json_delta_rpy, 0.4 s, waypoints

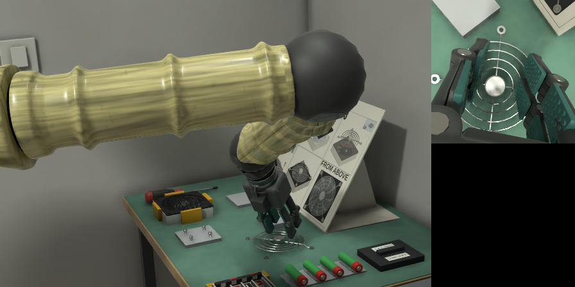R 799 -102 45, 48 17 -86, 33 -95 -1, 42. Base. Camera -108 -1119 631, 56 78 -28, 80 -60 -6

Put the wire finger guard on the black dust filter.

{"arm": {"position": {"x": -2.6, "y": 1.1, "z": -8.1}, "rotation": {"roll": -0.4, "pitch": 0.4, "yaw": 0.3}}}
